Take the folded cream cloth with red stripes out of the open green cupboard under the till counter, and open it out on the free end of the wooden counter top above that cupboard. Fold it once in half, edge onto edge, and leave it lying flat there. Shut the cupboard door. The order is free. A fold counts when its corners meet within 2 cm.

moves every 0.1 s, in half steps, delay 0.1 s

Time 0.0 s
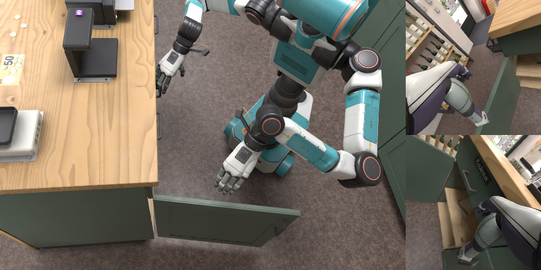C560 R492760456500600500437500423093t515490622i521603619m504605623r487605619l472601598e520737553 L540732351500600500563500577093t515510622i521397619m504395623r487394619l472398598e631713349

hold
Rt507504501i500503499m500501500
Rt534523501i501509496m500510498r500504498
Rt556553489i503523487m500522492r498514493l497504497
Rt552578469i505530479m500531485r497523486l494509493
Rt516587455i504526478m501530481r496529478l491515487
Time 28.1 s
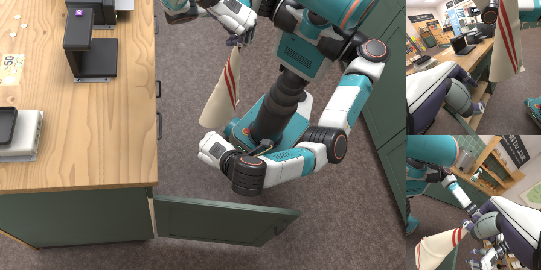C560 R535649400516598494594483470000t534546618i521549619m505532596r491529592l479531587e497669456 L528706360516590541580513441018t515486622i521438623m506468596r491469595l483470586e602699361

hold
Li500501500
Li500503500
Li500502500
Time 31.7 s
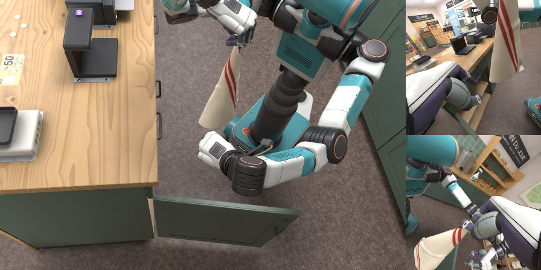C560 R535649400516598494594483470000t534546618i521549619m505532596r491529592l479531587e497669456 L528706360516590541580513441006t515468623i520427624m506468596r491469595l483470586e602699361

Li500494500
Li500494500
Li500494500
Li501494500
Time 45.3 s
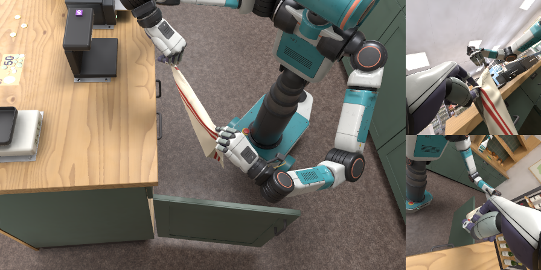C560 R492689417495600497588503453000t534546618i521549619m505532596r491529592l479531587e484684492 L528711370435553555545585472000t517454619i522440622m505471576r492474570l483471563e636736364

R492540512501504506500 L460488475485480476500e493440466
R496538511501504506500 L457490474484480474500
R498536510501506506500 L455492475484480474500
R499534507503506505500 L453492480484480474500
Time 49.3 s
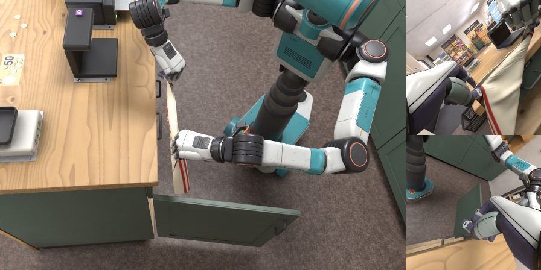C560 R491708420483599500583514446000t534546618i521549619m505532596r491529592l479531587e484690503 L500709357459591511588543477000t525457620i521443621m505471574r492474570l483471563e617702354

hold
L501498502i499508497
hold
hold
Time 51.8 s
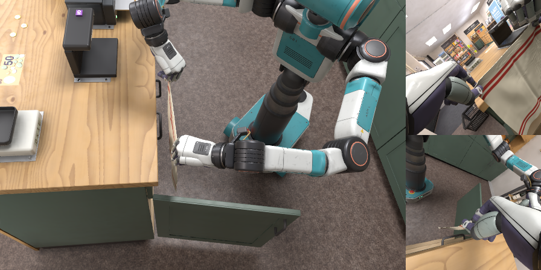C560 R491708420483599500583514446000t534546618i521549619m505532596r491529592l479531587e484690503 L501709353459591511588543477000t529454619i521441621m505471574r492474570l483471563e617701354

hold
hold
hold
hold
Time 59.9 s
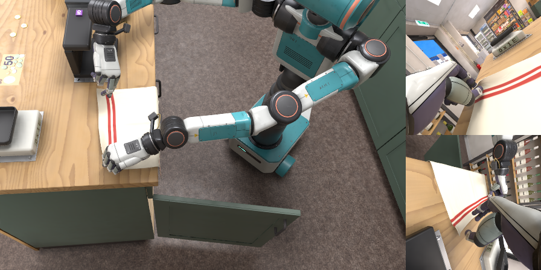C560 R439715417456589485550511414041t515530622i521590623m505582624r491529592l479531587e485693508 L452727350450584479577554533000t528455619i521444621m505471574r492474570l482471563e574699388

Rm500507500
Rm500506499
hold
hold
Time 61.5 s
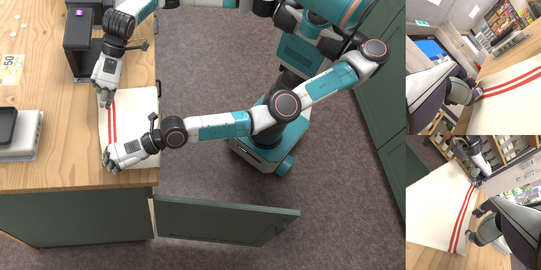C560 R446717405475597503490500401045t515530622i521590623m504590622r491529592l479531587e484694501 L451727351450584479577554533000t528455619i521444621m505471574r492474570l482471563e574699389

R514504478496534486500
R514504478497534488500
R512504479497534488500e500494480
R512504479496534486500
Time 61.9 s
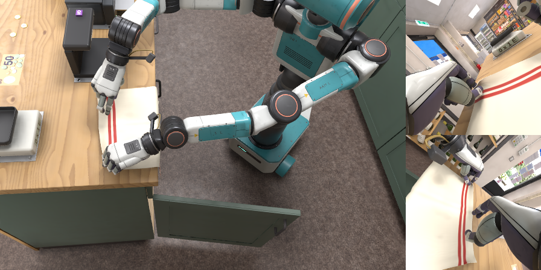C560 R449719400486599505464500407045t515530622i521590623m504590622r491529592l479531587e484694496 L451727351450584479577554533000t528455619i521444621m505471574r492474570l482471563e574699389

R511504482496534486500
R511504482496534486500
R511502482497534488500
R508502485497534488500
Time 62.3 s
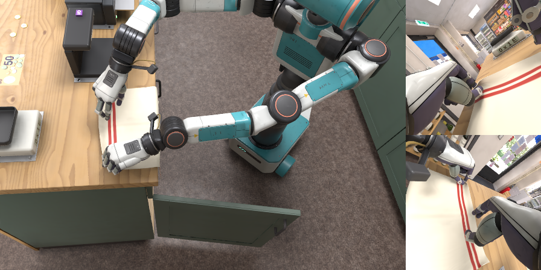C560 R452720396497600505441502419045t515530622i521590623m504590622r491529592l479531587e485694491 L451727351450584479577554533000t528455619i521444621m505471574r492474570l482471563e574699389

R507504490497532488500
R506518489498520492500
R508532485
R507534490
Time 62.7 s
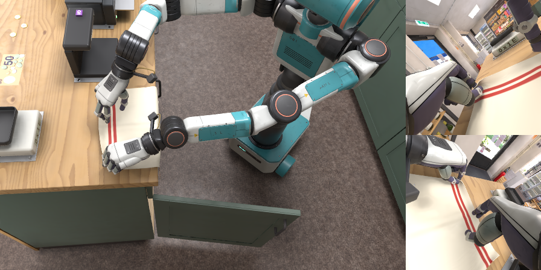C560 R453724393504600504429505429045t515530622i521590623m504590622r491529592l479531587e485696488 L451727350450584479577554534000t528455619i521444621m505471574r492474570l482471563e574699389

R503530497
R501516502
L501498502
L501498502
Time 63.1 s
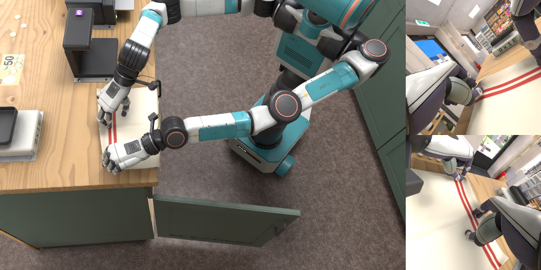C560 R453728393503600503430505429045t515530622i521590623m504591622r491529592l479531587e485698488 L452727350450584479577554533000t528455619i521444621m505471574r492474570l482471563e574699388

L499500503
hold
L501498502
hold
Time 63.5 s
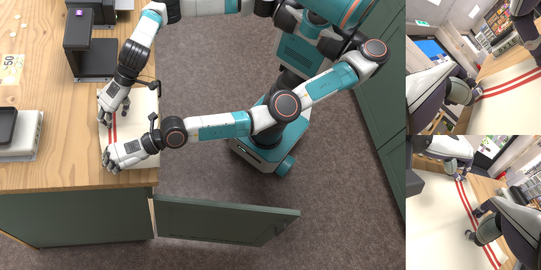C560 R453728393503600503430505429045t515530622i521590623m505591622r491529592l479531587e485698488 L451727351450584479577554533000t528455619i521444621m505471574r492474570l482471563e574699389

hold
hold
Lt489506503i499503499
Lt487514503i499495501
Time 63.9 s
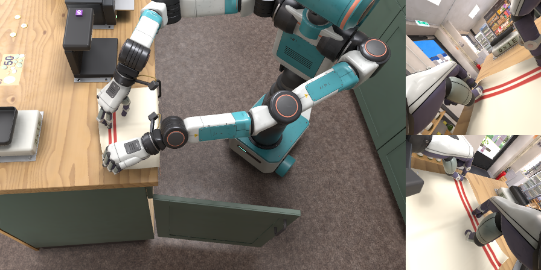C560 R453728393503600503430505429045t515530622i521590623m505591622r491529592l479531587e485698488 L451727351450584479577554533000t527456620i521444621m505471574r492474570l482471563e574699388

Li499491502
Lt494509500
Li500490502
Li500490501
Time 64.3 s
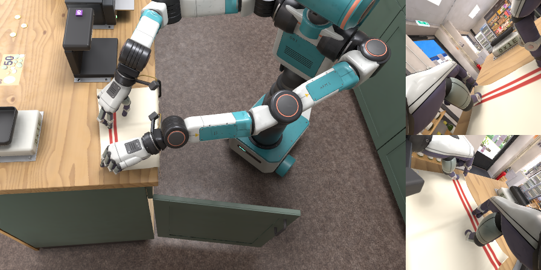C560 R454728393503600503430505429045t515530622i521590623m505591622r491529592l479531587e485698488 L452727351450584479577555534000t517466621i520436623m505471574r492474570l482471563e574699388

Li500490500
Li500490500
Li500490500
Li500490500
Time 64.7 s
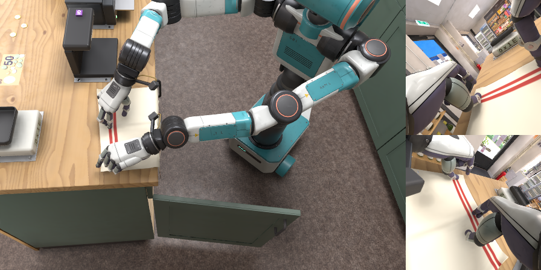C560 R454728393503600503430505429045t515530622i521590623m505590622r491529592l479531587e485698488 L452727351450584479577554534004t516466621i520423623m505471574r492474570l482471563e574699388

Li500490499
R500500500 Li501490499
Li501491498
hold
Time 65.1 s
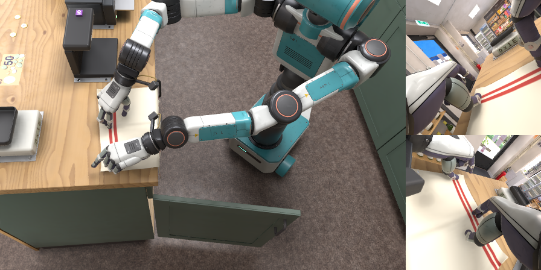C560 R454728393503600503430505429045t515530622i521590623m505590622r491529592l479531587e485698488 L452727351450584479577554534012t516467621i521409622m505471574r492474570l482471563e574699388

L501498497i500496499
L510484489
L521470479e526484457
L529460478e539474447
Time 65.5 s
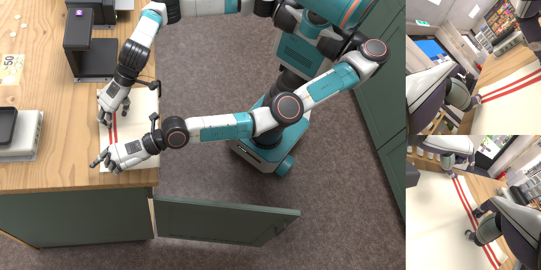C560 R454728393503600503430505429045t515530622i521590623m505590622r491529592l479531587e485698488 L454723348450584479577554534016t515469621i521405622m505471574r492474570l482471563e577697384

R498500501 L536462483e548478442
R481500498 L552468493500508500500e566490428
R466500494 L568476504499514503500e584498419
R461500492 L577480513501516502500e591502425
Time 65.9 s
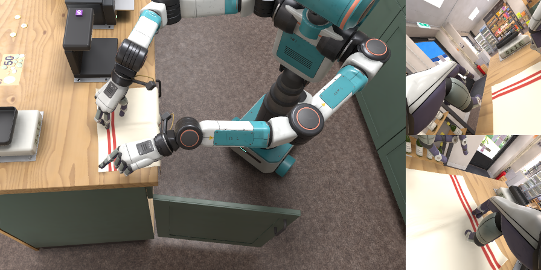C560 R450728392504600503430505429044t515530622i521590623m505589622r491529592l479531587e485697486 L465717346448583480578556529017t515470621i521405622m505471574r492474570l482471563e591694369

R460500494 L580480520501518502500e588510437
R458500495 L581480522500518500500
R458500495m499501501 L582480519500518500500
R459500493 L580482516501518502500
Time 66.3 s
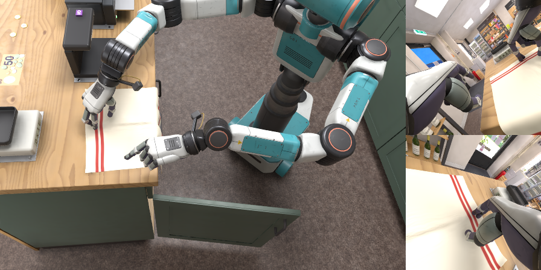C560 R440728391504600504430505429044t515530622i521590623m505589622r491529592l479531587e486696482 L482712351445583487580556519017t515470621i521405622m505471574r492474570l482471563e609695357

R460500490 L580482516501518502500
R459502493 L581482518501518502500
R462502494 L574482516501516502500
R475502498 L545488512500510500500
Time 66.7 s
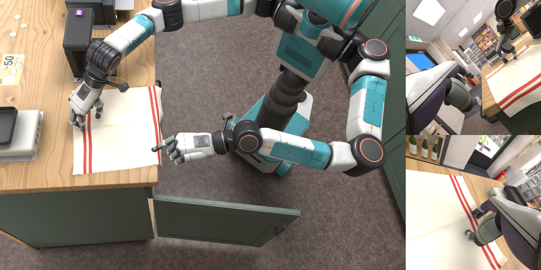C560 R432728389504600503430505429044t515530622i521590623m504588623r491529592l479531587e487695475 L499709354443582494581558510017t515470621i521405622m505471574r492474570l482471563e627694350

R491496500
R497474503 L497498503500502500500
R502448504 L498498501
R517434512497502503500e492472521
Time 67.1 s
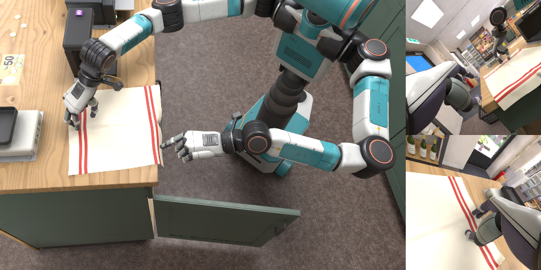C560 R430724389504600504430505429044t515530622i521590623m504590623r491529592l479531587e487694474 L501709355443582495581557508017t515470621i521405622m505471574r492474570l482471563e629693350

R531440523496506506500e488478550
R542460538491512513500e484502576
R555476547487518519500e486516594
R567480555484520523500e493514603
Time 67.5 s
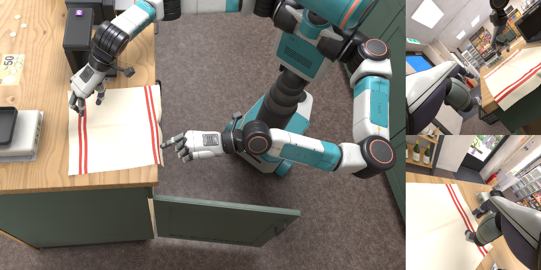C560 R439713396493600497424493436045t515530622i521590623m504590623r491529592l479531587e484691489 L501708355443582495581558508017t515470621i521405622m505471574r492474570l482471563e629693350

R575480558484520523500
R579478560484522523500 L503496501
R576480560484522523500
R572482561484522523500
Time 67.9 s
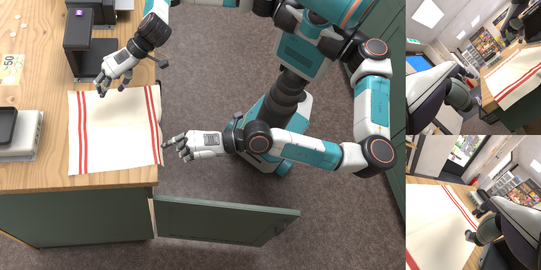C560 R455708409474596487418471451045t515530622i521590623m504590623r491529592l479531587e485693507 L501708355443582495581558508017t515470621i521405622m505471574r492474570l482471563e629693350

R573482563487522524500
R574480560487522524500 L501498502
R569482554486520522500e504496518
R542488533491512513500
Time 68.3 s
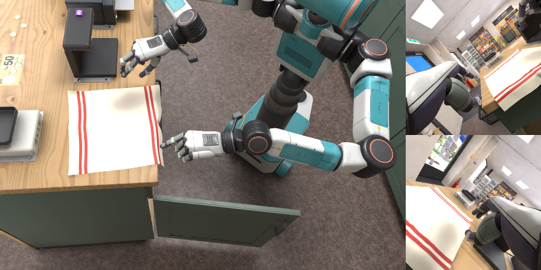C560 R470704421455587482419451468045t515530622i521590623m504590623r491529592l479531587e486693515 L501708355443582495581558508017t515470621i521405622m505471574r492474570l482471563e629693350

R515496513
R502500499 L502500499
hold
hold
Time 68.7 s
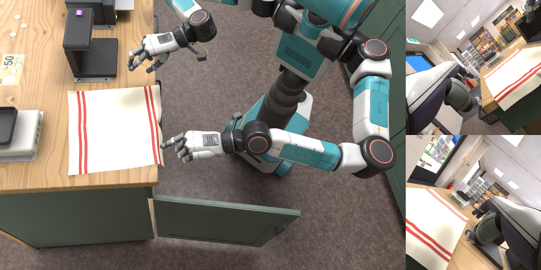C560 R472704423453586482419450470045t515530622i521590623m504590623r491529592l479531587e486693515 L501708355443582495581558508017t515470621i521405622m505471574r492474570l482471563e629693350

Re500518496
Re501540488
Re503552483
Re505556482
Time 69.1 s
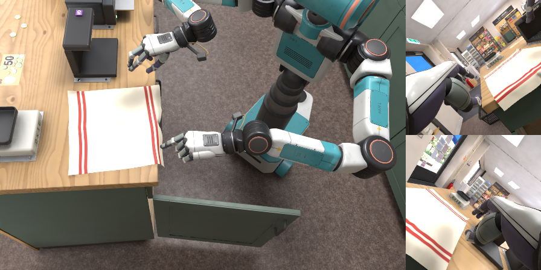C560 R472704422453587482419450470045t515530622i521590623m504590623r491529592l479531587e486700513 L501709355443582495581557508017t515470621i521405622m505471574r492474570l482471563e629694350

Re508558479
Re510560473
Re513564467 L501500497
Re516568464
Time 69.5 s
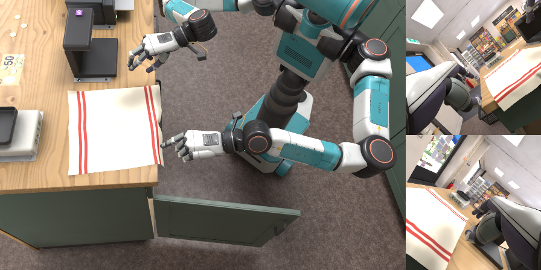C560 R472704423453587482419450470045t515530622i521590623m504590623r491529592l479531587e489713508 L501708355443582495581558508017t515470621i521405622m505471574r492474570l482471563e629693350

Re521570459
Re527570454
Re532570450
Re537566447
